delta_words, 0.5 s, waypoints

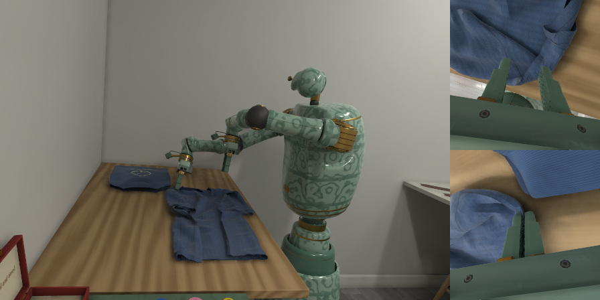R -166 496 1532, -16 90 -41, -17 39 91, 3. L 44 383 1513, -10 96 -26, -17 24 96, 38. Base. Camera 1319, 2 19 98, 99 -11 0

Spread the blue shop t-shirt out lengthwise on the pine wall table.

R down 1 tipaway 0 close 1 L left 14 up 10 near 83 tipaway 3 B500500500
